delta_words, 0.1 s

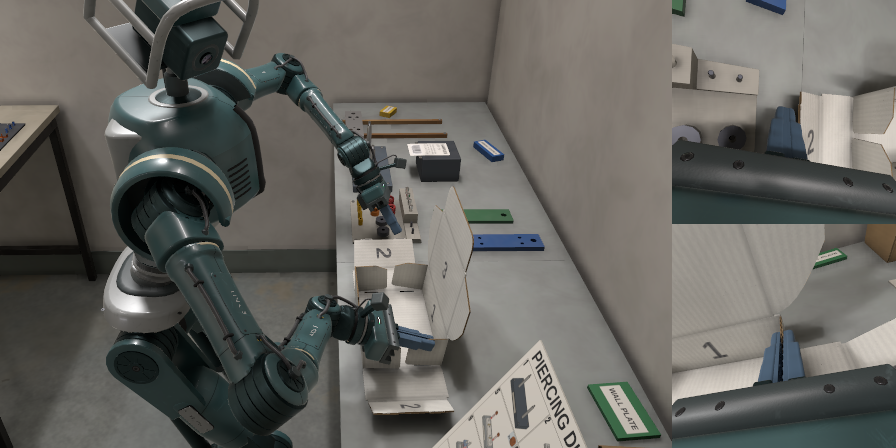R 166 823 861, 93 36 7, 6 2 -100, 2. L 141 831 1257, 49 81 -33, -15 -29 -95, 0. Base. Camera 889, 0 55 84, 100 0 0

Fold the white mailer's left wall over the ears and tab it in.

R right 1 down 3 near 1 tipright 1 close 2 L right 1 near 1 tipaway 0 open 1 B500500500
